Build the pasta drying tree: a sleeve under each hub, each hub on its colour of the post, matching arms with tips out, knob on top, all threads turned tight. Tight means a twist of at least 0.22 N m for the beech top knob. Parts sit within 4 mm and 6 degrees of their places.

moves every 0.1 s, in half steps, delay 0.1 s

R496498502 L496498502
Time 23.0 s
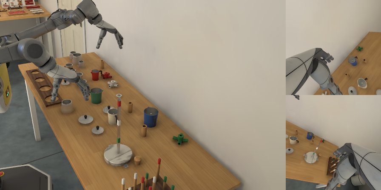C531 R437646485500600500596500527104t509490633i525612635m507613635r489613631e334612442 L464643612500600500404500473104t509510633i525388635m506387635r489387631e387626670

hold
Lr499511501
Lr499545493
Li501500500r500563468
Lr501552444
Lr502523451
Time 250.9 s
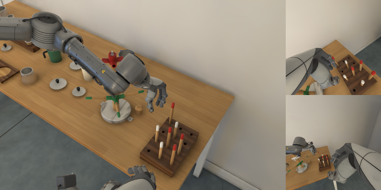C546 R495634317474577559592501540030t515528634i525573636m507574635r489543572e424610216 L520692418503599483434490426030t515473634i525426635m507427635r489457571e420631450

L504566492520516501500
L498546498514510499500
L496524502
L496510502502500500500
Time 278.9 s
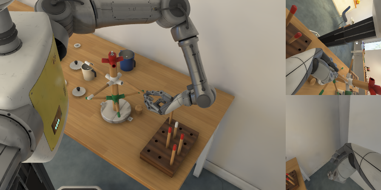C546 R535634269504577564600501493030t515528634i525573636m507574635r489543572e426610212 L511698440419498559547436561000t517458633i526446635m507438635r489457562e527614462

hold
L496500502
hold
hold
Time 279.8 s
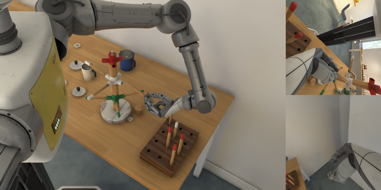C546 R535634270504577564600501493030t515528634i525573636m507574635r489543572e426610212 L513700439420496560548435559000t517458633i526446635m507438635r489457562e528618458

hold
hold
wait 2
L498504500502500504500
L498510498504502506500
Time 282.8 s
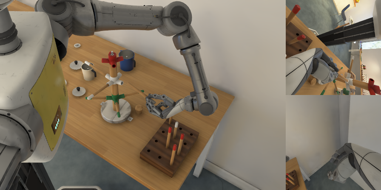C546 R535634270504577564600501493030t515528634i525573636m507574635r489543572e426610212 L514700438421494560549436558000t517458633i526446635m507438635r489457562e529619456

L490504508498500498500
L485508515
L483508515498500498500
L486506511
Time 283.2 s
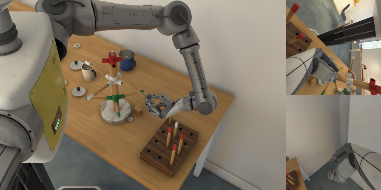C546 R535634269504577564600501493030t515528634i525573636m507574635r489543572e426610212 L513701439420495560549436559000t517458633i526446635m507438635r489457562e528619458

L490502508498498496500
L494498506496498494500
L496480510489494486500
L497466516485492481500
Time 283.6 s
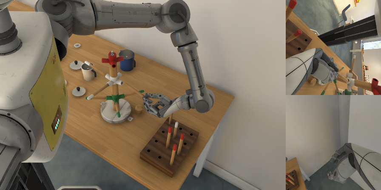C546 R535634269504577564600501493030t515528634i525573636m507574635r489543572e426610212 L511702441420498560547435560000t517458633i526446635m507438635r489457562e528618460

L497460520483490479500e482432555
L495466518485492481500
L496478512492494488500
hold
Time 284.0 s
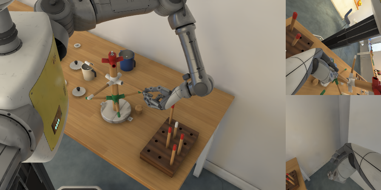C546 R535634270504577564600501493030t515528634i525573636m507574635r489543572e426610212 L510696443418515555534437569000t517458633i526446635m507438635r489457562e524605471

hold
hold
hold
hold
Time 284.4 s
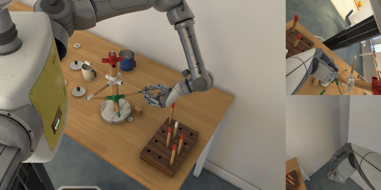C546 R535634269504577564600501493030t515528634i525573636m507574635r489543572e427610212 L510695444417517553532437570000t517458633i526446635m507438635r489457562e523604472

hold
L496500504
hold
hold
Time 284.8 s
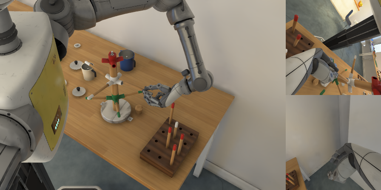C546 R535634270504577564600501493030t515528634i525573636m507574635r489543572e426610212 L510695444417517553532437570000t517458633i526446635m507438635r489457562e523604472

hold
hold
L504502496502502502500
L510506490504504508500
L507514486509506514500
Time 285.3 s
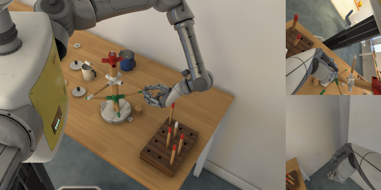C546 R535634270504577564600501493030t515528634i525573636m507574635r489543572e426610212 L510695444417516554533437570000t517458633i526446635m507438635r489457562e523604472

L502522488515508517500
L498526490517508519500
L498524492513508518500
L496514496506506510500
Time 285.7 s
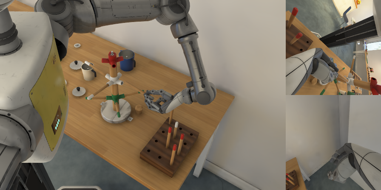C546 R535634269504577564600501493030t515528634i525573636m507574635r489543572e426610212 L512698441419502558544435562000t517458633i526446635m507438635r489457562e527614463

hold
hold
L498498502500500500500
hold
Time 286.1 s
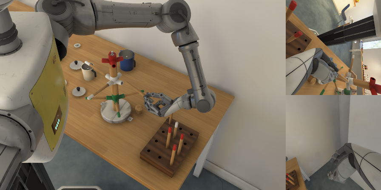C546 R535634270504577564600501493030t515528634i525573636m507574635r489543572e426610212 L512700440420496560548436559000t517458633i526446635m507438635r489457562e528617459

hold
hold
hold
L492500504500498498500
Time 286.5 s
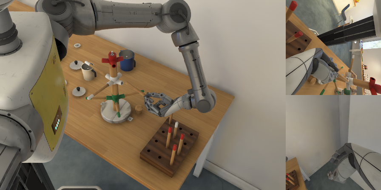C546 R535634269504577564600501493030t515528634i525573636m507574635r489543572e426610212 L512700440420496560548436559000t517458633i526446635m507438635r489457562e528618459

L488500506498496496500
L486502507496496496500
L486502507496496496500
L488502506
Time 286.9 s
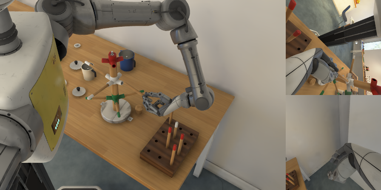C546 R535634270504577564600501493030t515528634i525573636m507574635r489543572e426610212 L510700441419498559546436561000t517458633i526446635m507438635r489457562e527617462

L490502506
L490502506498500498500
L492498506496498494500
L494482510491494486500e493464526
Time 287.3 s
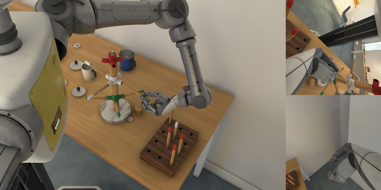C546 R535634269504577564600501493030t515528634i525573636m507574635r489543572e426610212 L508701442419500558544436563000t517458633i526446635m507438635r489457562e526616464

L497468516485490481500e484440547
L497462518483490479500
L495468516485492481500
L494480510492496488500
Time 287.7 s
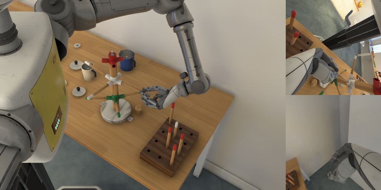C546 R535634270504577564600501493030t515528634i525573636m507574635r489543572e426610212 L508696444416517552532437571000t517458633i526446635m507438635r489457562e523606472

L498492506496498496500
hold
hold
hold
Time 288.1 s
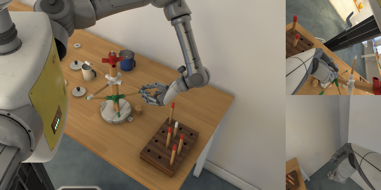C546 R535634269504577564600501493030t515528634i525573636m507574635r489543572e426610212 L508695445416521551529438573000t517458633i526446635m507438635r489457562e521602476

L496500502
L498500500502500502500
L506502494504502504500
L510510488508504510500
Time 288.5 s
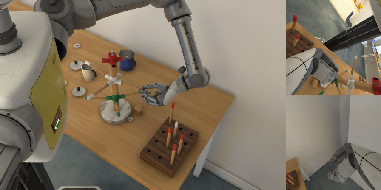C546 R535634270504577564600501493030t515528634i525573636m507574635r489543572e426610212 L508695445416520551529438572000t517458633i526446635m507438635r489457562e521602476

L507518486513508516500
L502522488515508519500
L500522492515508519500
L498518496511506514500
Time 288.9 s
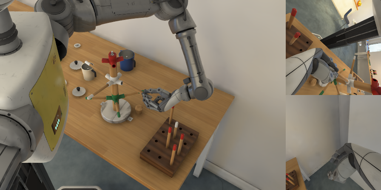C546 R536634269504577564600501493030t515528634i525573636m507574635r489543572e426610212 L510698442417505556540436565000t517458633i526446635m507438635r489457562e525610468

L498508498504504506500
hold
L496498502
hold
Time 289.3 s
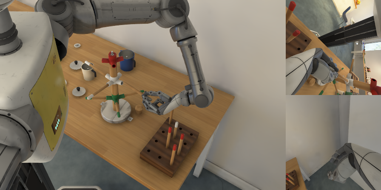C546 R535634270504577564600501493030t515528634i525573636m507574635r489543572e426610212 L510699441418500558544435562000t517458633i526446635m507438635r489457562e527615463

hold
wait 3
L500498502
hold
hold
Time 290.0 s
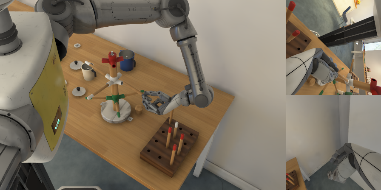C546 R535634269504577564600501493030t515528634i525573636m507574635r489543572e426610212 L510699441419500558544435562000t517458633i526446635m507438635r489457562e527615463

hold
L492504502
L486506505498502498500e502500496
L484508507
L486508505498502496500
